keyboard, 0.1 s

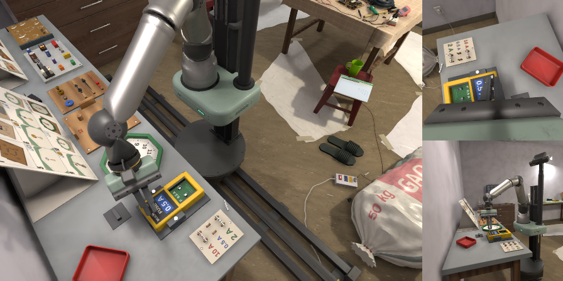R -161 610 254, 26 87 -41, -85 0 -53, 5. Camera 697, -2 80 60, 100 2 0

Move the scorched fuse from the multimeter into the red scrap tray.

> a16 s16 e2 x5
